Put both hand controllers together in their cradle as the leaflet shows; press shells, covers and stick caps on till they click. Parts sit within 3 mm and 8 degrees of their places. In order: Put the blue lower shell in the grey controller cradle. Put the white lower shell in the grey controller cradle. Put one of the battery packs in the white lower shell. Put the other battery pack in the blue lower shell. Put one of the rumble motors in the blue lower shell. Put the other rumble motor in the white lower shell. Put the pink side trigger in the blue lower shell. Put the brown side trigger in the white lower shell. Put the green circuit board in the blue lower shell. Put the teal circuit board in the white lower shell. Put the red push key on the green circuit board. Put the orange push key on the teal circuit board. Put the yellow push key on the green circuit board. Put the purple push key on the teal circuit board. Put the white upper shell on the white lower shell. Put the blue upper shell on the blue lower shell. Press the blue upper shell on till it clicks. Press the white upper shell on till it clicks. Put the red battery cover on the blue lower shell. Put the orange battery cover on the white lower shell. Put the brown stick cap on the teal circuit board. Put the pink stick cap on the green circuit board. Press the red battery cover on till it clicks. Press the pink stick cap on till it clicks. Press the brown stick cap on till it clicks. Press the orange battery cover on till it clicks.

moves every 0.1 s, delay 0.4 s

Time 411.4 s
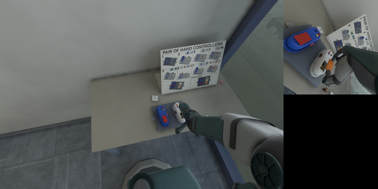C560 R562674317531595507479500598023t516521606i517572608m506545565e547544248 E577560

R500505500508500499500
R500506500507500499500
R500505500
R500504500501500500500
R500503500
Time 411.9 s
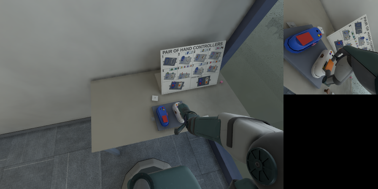C560 R561676318532594510479497598023t516521606i517572608m506545565e547545249 E577560

hold
R499501498
hold
R499501498
R499502498497500500500
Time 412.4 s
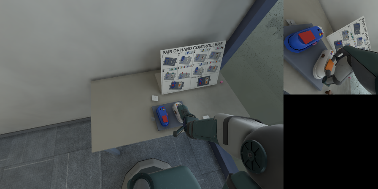C560 R561678318532594515479492597023t516521606i517572608m506545565e548547252 E577560

R500503499495500501500
R501502501494500501500
R501502501495500501500
R501502501497500501500
hold
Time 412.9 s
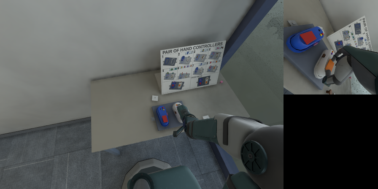C560 R561678317532594512479494598023t516521606i517572608m506545565e548547252 E577560

R500502500499500500500
hold
hold
R501499500
R501495500
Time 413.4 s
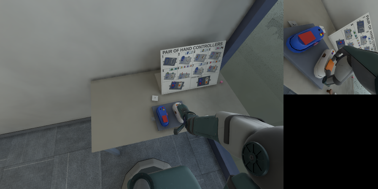C560 R561678318531595507479500598023t516521606i517572608m506545565e548546252 E577560

hold
hold
R500500500
hold
hold
R500499500496500501500
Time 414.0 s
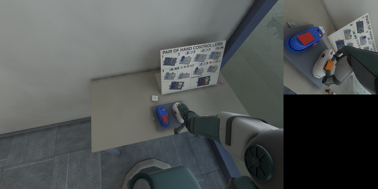C560 R561677318531595507479500598023t516521606i517572608m506545565e548545250 E577560

R500499499493501502500
R500501500494501502500
R500503500496500501500t501503500i500495498
R500504500
hold
R499501500
R499501501
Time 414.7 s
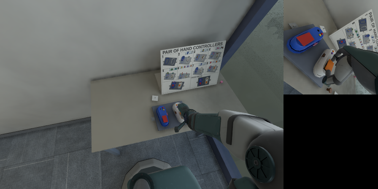C560 R561677317529596499480507598023t516521606i517572608m506545565e548545250 E577560

R498501501
R498500501
R499501500503499499500
R500501500505500499500
R501501499506500499500
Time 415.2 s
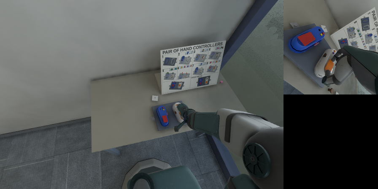C560 R560678317529596498480508598023t517520607i517571607m506545565e548546251 E577560

R501502499505500499500
R501502499
hold
hold
Rt500503499i500497500
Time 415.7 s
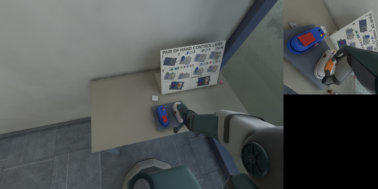C560 R560678318530595504479502598023t517520607i517571607m506545565e547546252 E577560

Rt500501500i500499500
Rt500499500i500501500
Rt499496500i500503499
Rt500496500i500504499
Rt499497500
